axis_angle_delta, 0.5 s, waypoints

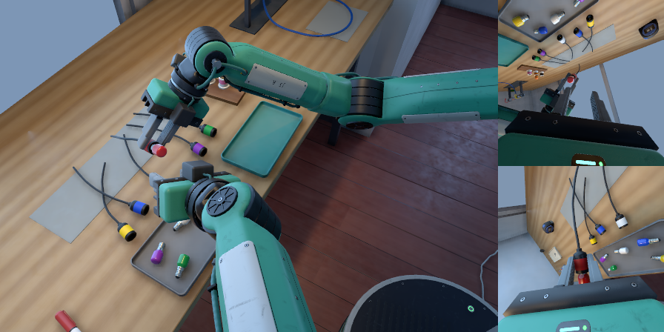R 797 5 1002, 42 53 -74, -54 -50 -67, 25. L 691 112 1075, 74 -44 -51, 65 66 37, 40. Camera 456 411 1578, 20 -57 -80, -95 -33 0

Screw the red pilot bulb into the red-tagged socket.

right position: 0.4 -3.2 -1.6; rotation: -0.74 -0.23 0.63 21.4; gripper: 1.3
left position: -0.4 0.7 0.2; rotation: 0.50 0.85 0.14 0.2
